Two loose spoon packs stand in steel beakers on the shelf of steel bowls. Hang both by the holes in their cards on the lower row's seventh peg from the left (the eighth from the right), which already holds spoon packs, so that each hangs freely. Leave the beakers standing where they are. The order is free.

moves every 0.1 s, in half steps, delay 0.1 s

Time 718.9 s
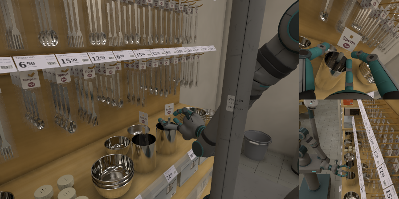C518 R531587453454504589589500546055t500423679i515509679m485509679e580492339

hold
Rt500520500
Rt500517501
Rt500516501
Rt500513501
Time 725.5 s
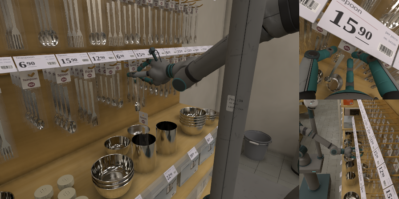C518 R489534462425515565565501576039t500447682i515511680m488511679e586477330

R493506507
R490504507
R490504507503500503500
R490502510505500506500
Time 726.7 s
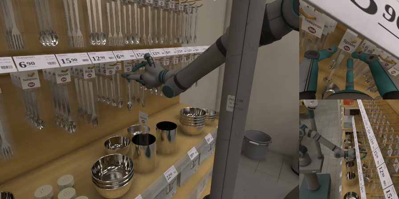C518 R480536469424502565565501576039t500447682i515511680m488511679e578483340

R493500507
hold
hold
hold
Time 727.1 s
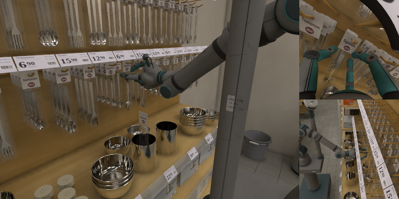C518 R479536470424501565565500576039t500447682i515511680m488511679e578483341

Rt500480500i500496498m495495499
Ri500494497m493493499
Rt500481500i501493497m491493500
Rt500482498i501498500m498500501
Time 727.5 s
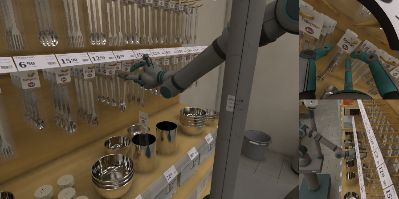C518 R480536470424501565565500576051t500428682i514505677m482504678e578483341

Rt500488497i500502502m503504501
Rt500494498i500506503
Rt500501499m503503500
Ri500502500m502501500
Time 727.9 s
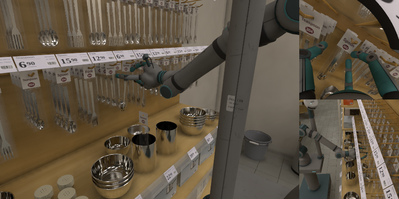C518 R480536470424501565565500576059t500417680i515509679m484508679e578483341

hold
Rt500502500i500499500
Ri500499500
hold
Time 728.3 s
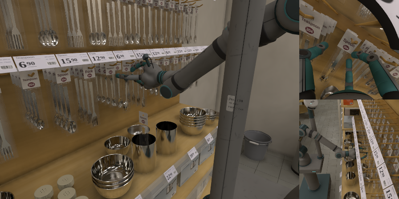C518 R480536470424501565565500576057t500420679i515509679m485508679e578483341

hold
hold
hold
hold
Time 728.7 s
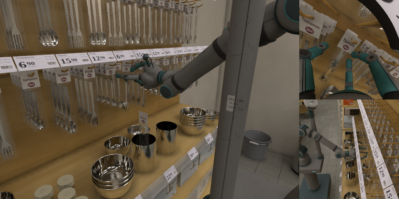C518 R480536470424501565565500576056t500420679i515509679m485508679e578483341

hold
hold
R511502498
R524508491
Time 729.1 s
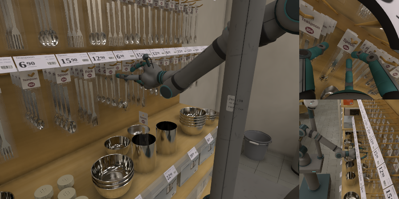C518 R480536470424501565565500576056t500420679i515509679m485508679e578483341

R535514479500496500500t500501500
R538520470500492500500t500502500
R538530473500480500500
R532538478501466499500
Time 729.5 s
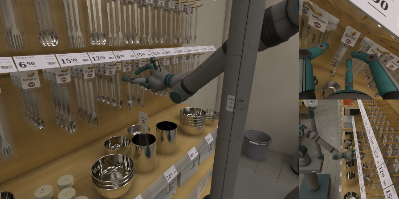C518 R488540465420501560560500580055t500422679i515509679m485508679e582483339

R529546481500458497500
R526548484499454499500
R523548487499450499500
R522548485500448500500
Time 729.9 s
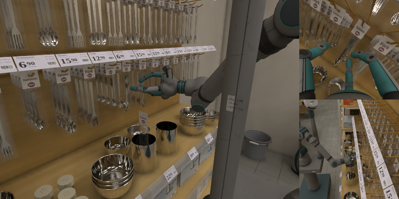C518 R493550460405503531531500595055t500422679i515509679m485508679e582487352

R522548485501450499500
R519550485500450497500
R516548482500450497500
R515550481500450500500
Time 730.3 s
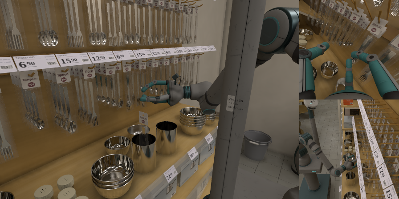C518 R497561455400504494494499600055t500422679i515509679m485508679e584496370

R512550478500452500500
R509552475500454497500
R505546473500456497500
R502542473500460500500
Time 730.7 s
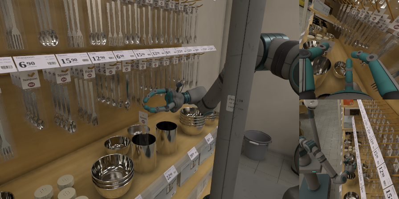C518 R499570449407506465465500594055t500422679i515509679m485508679e583507382

R501536475500468500500
R501528480500476500500
R499518487500484500500
R497512491500488500500
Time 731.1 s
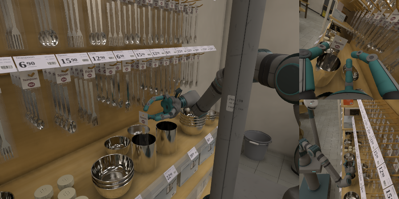C518 R500578443417506445445500583055t500422679i515509679m485508679e581517391

R497506494
hold
hold
hold
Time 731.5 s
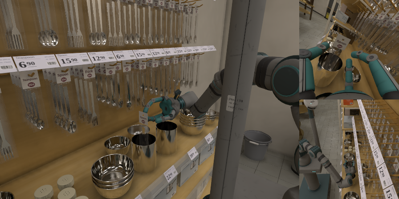C518 R499579442419506442442500581055t500422679i515509679m485508679e580520392

hold
hold
hold
hold
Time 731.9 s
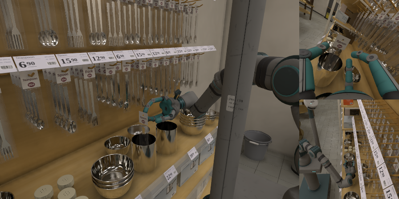C518 R499579442419506442442500581055t500422679i515509679m485508679e580520392

hold
hold
hold
hold
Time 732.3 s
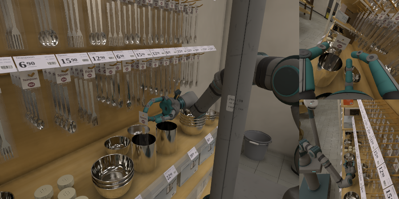C518 R499579442419506442442500581055t500422679i515509679m485508679e580520392

hold
hold
hold
hold
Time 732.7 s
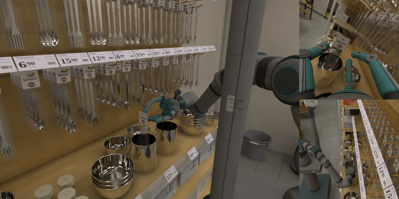C518 R499579442419506442442500581055t500422679i515509679m485508679e580520392

hold
hold
hold
hold
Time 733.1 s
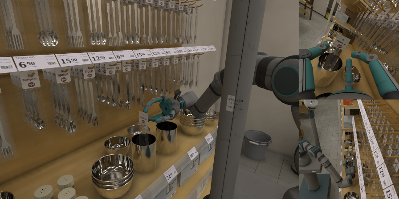C518 R499579442419506442442500581055t500422679i515509679m485508679e580520392

hold
hold
hold
hold
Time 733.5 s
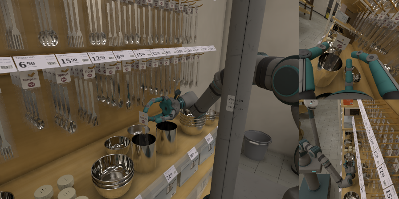C518 R499579442419506442442500581055t500422679i515509679m485508679e580520392

hold
hold
hold
hold
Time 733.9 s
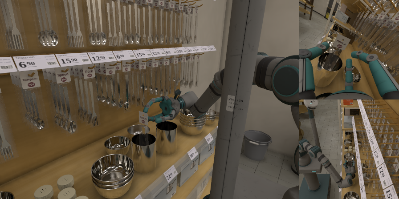C518 R499579442419506442442500581055t500422679i515509679m485508679e580520392

hold
hold
hold
hold
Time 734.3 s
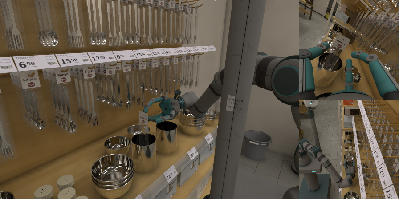C518 R499579442419506442442500581055t500422679i515509679m485508679e580520392

hold
hold
hold
hold
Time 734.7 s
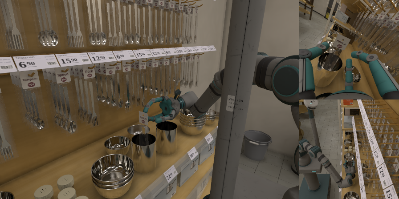C518 R499579442419506442442500581055t500422679i515509679m485508679e580520392

hold
hold
hold
hold
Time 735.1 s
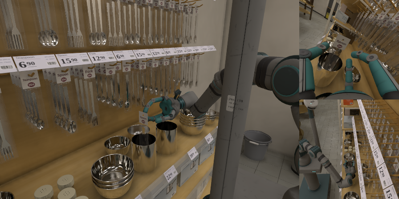C518 R499579442419506442442500581055t500422679i515509679m485508679e580520392

hold
hold
hold
hold
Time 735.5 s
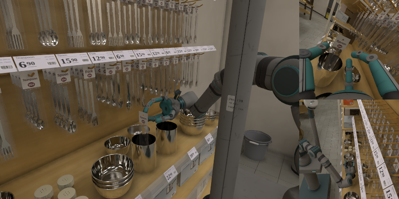C518 R499579442419506442442500581055t500422679i515509679m485508679e580520392

hold
hold
hold
hold
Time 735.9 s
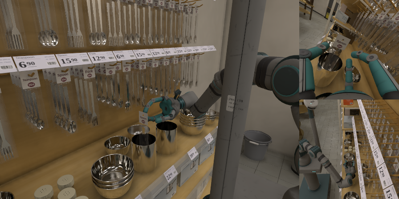C518 R499579442419506442442500581055t500422679i515509679m485508679e580520392

hold
hold
hold
hold
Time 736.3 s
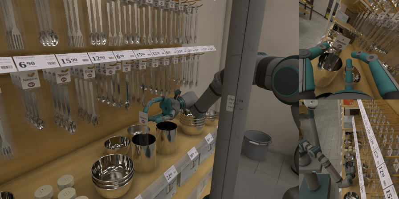C518 R499579442419506442442500581055t500422679i515509679m485508679e580520392

hold
hold
hold
R495504494500496500500
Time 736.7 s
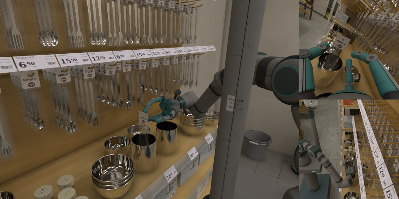C518 R499579442419506442442500581055t500422679i515509679m485508679e580520392

R489508488500492500500
R482514484500488500500
R478516479501486499500
R474522475500484500500
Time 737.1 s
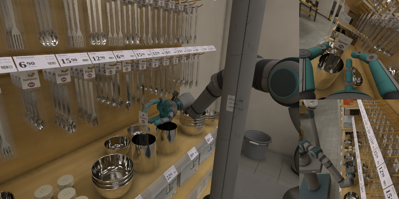C518 R496582438424506435435500576055t500422679i515509679m485508679e577523394

R473524474500484500500
R480524475500488500500
R485516478500492500500
R495512483
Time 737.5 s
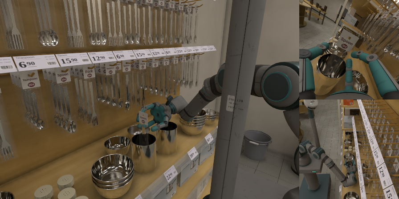C518 R492586434430506429429500570055t500422679i515509679m485508679e573527395

R502506487500498500500
hold
hold
hold
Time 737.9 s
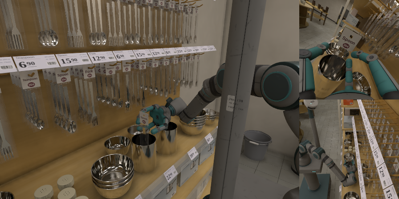C518 R492587431431506428428500569055t500422679i515509679m485508679e573527395

hold
hold
hold
Rt500522500
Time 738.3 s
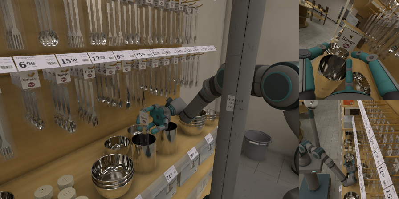C518 R492587431431506428428500569055t500422679i515509679m485508679e573527395

Rt500519501
Rt500517501
Rt500514500
Rt500515499
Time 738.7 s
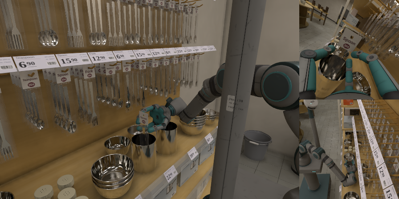C518 R492587431431506428428500569042t500442681i515509679m485509679e573527395

Rt500514499i500498499m500499499
Ri500495498m500496498
Ri500491497m500492497
Ri500488497m501488497
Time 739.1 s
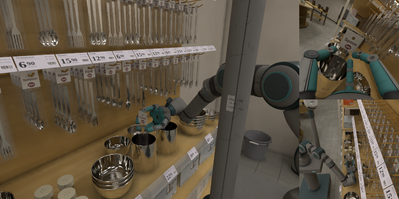C518 R492587431431506428428500569041t500447681i515512679m485512679e573527395

Ri499488497m502488497
hold
hold
hold
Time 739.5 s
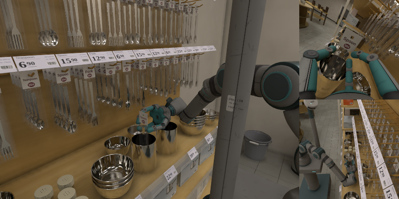C518 R492587431431506428428500569040t500444682i515508679m486509678e573527395

hold
hold
hold
hold
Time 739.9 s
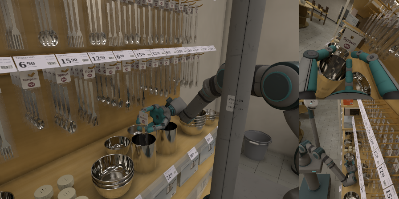C518 R492587431431506428428500569040t500444682i515508679m486508678e573527395

hold
hold
R500482497
R500460497
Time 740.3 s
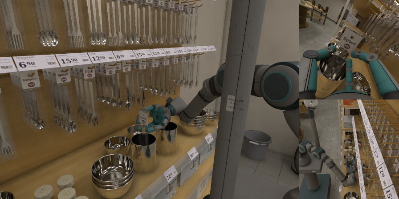C518 R492587431431506428428500569040t500444682i515508678m486508678e573527395

R500438500
R501426501500502500500e506462478
R503408503500508500500
R504402504499514499500
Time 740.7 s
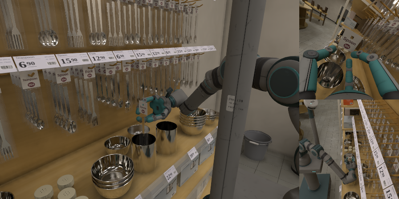C518 R492573431430506429429500570040t500444682i515508678m486508678e573520392

R505412506500524497500
R507430507500534497500e529412443
R510448510499542499500
R508462512500544497500
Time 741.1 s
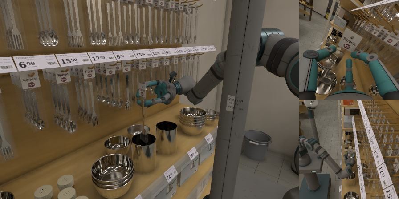C518 R493555433417507445445501584040t500444682i515508678m486508678e578503381

R508472512500546497500
R507474513500546497500
R507480513500546497500
R505480517500546497500
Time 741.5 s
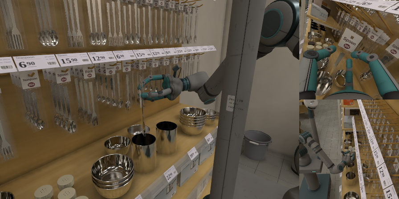C518 R494549438402509481481502598040t500444682i515508678m486508678e585487360

R505484520500546497500
R504484521500546494500
R502486523500546494500
R502486528500546497500
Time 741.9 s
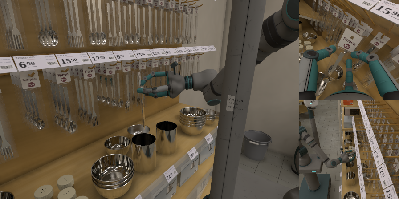C518 R495546444402512515516502599040t500444682i515508678m486508678e587480343

R500488530500546497500
R499488531500546497500
R499488531500544497500
R498490530500540497500
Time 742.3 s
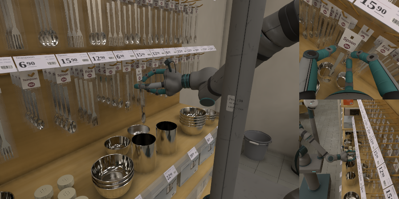C518 R496544451411514543544502590040t500444682i515508678m486508678e588478334

R498490524500534497500
R498492518500526497500
R498492513500518497500
R497494508501512499500
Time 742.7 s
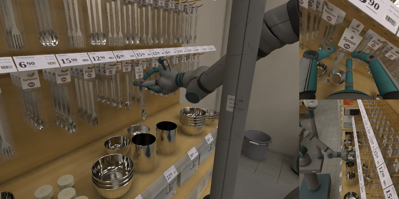C518 R496542457424515563564501577040t500444682i515508678m486508678e589478327

hold
R497498500500502500500
R499496501500502500500
hold
